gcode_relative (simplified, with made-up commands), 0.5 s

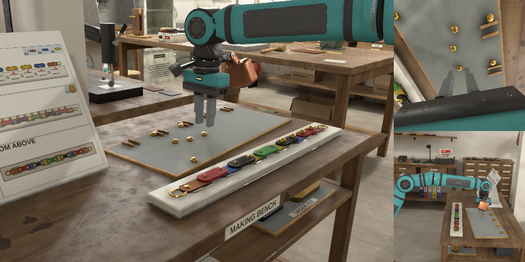R 866 -152 51, 0 0 -100, 95 -32 0, 25. Camera 512 704 333, 38 -87 -32, -91 -41 2

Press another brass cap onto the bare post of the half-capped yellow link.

G91 G1 X-0.6 Y0.7 Z-23.5
